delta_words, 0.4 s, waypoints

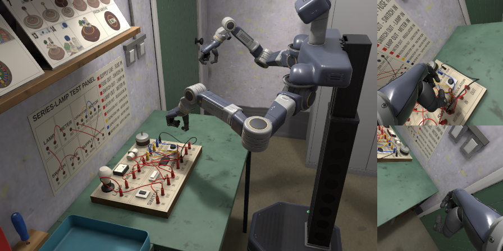R 81 604 1719, -1 100 0, -99 -1 -14, 10, tips 17 29 106, 17 65 108, 6 44 74, -10 40 66, -22 39 59. L -73 714 1216, 0 100 0, 74 0 -68, 10, tips 17 -29 106, 18 -65 107, 6 -44 74, -10 -40 67, -21 -39 59. Base. Camera 874, -2 50 87, 100 5 0

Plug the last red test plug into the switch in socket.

R right 0 tipaway 0 close 1t500500500i500500500m500500500r500500500l500500500 L right 57 up 47 near 26 open 1t500500500i500500500m500501500r500500500l500500500 B500500500
